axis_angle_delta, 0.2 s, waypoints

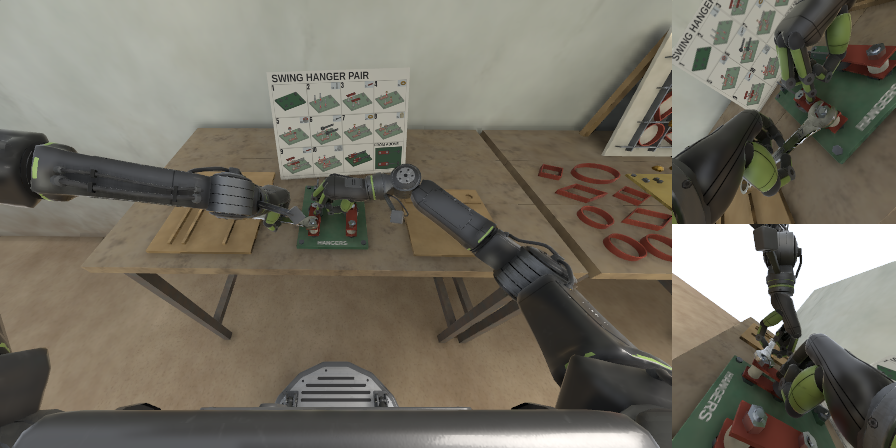R 490 44 44, 2 62 -79, 1 79 62, 0, tips 21 44 80, 17 50 125, 6 44 75, -10 40 66, -22 38 60. L 471 142 29, 8 10 -99, -96 28 -5, 4, tips 18 -33 107, 18 -58 108, 7 -45 63, -10 -43 56, -22 -42 51. Base. Head 0 50. Camera 95 0 463, 65 0 -76, 0 -100 0

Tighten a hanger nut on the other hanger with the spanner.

right position: -0.2 0.2 -1.0; rotation: -0.88 0.39 -0.29 1.1; thumb: 0.0 0.0 0.0; index: -0.1 0.2 0.0; middle: 0.0 0.0 0.0; ring: 0.0 0.0 0.0; little: 0.1 0.0 0.0
left position: 1.2 -0.2 0.2; rotation: -0.01 -0.01 -1.00 4.5; gripper: 0.1; thumb: 0.1 -2.4 -1.6; index: 0.5 2.2 -1.6; middle: 0.0 0.0 0.0; ring: 0.0 0.0 0.0; little: 0.0 0.0 0.0
base: 0.0 0.0 0.0
